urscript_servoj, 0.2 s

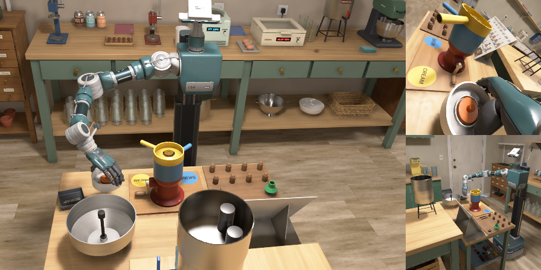R joints 52 73 -57 74 117 -69 -70, 512 -419 142, -2 3 -100, 50 86 2, 96, tips 16 -24 117, 21 113 121, 4 110 125, -12 106 122, -28 102 104. Torso joints 695. Base. Camera 1783 -324 1209, -81 18 -56, 17 98 8
servoj([0.9088, 1.2806, -0.9865, 1.2889, 2.0422, -1.2125, -1.2195])
rq_move(0)
set_thumb([0.016, -0.024, 0.117])
set_index([0.021, 0.113, 0.121])
set_middle([0.004, 0.110, 0.125])
set_ring([-0.012, 0.106, 0.122])
set_little([-0.028, 0.102, 0.104])
set_torso([0.695])
set_base([0.000, 0.000, 0.0000])

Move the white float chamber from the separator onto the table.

servoj([0.8531, 1.2387, -1.0343, 1.2312, 2.0704, -1.1300, -1.3054])
set_thumb([0.013, -0.021, 0.117])
set_index([0.020, 0.101, 0.125])
set_middle([0.005, 0.100, 0.126])
set_ring([-0.011, 0.103, 0.123])
set_torso([0.694])
